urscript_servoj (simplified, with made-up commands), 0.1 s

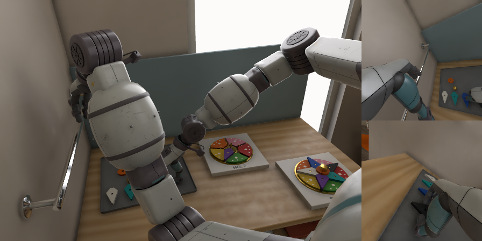R joints 94 42 -121 92 92 -18 -10, 683 -123 2, 1 3 -100, 56 83 3, 20, tips 24 30 133, 25 85 135, 9 54 93. L joints 54 -10 -6 106 -10 -115 3, 722 70 360, 0 0 -100, -100 0 0, 119, tips 21 14 152, 30 -130 154, 6 -130 154. Torso joints 562. Base. Camera 104 377 723, 60 -63 -50, -74 -67 -5
right: servoj([1.6475, 0.7276, -2.1162, 1.6091, 1.6109, -0.3096, -0.1659])
right: rq_move(213)
right: set_thumb([0.024, 0.030, 0.133])
right: set_index([0.025, 0.085, 0.135])
right: set_middle([0.009, 0.054, 0.093])
left: servoj([0.9395, -0.1805, -0.1074, 1.8462, -0.1796, -2.0062, 0.0582])
left: rq_move(0)
left: set_thumb([0.021, 0.014, 0.152])
left: set_index([0.030, -0.130, 0.154])
left: set_middle([0.006, -0.130, 0.154])
set_torso([0.562])
set_base([0.000, 0.000, 0.0000])

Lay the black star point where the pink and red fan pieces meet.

right: servoj([1.6447, 0.7277, -2.1158, 1.6078, 1.6107, -0.3060, -0.1687])
right: rq_move(222)
right: set_thumb([0.024, 0.033, 0.134])
right: set_index([0.025, 0.081, 0.136])
left: servoj([0.9421, -0.1807, -0.1073, 1.8456, -0.1797, -2.0065, 0.0582])
left: set_thumb([0.021, 0.013, 0.152])
set_base([0.000, 0.000, 0.0001])
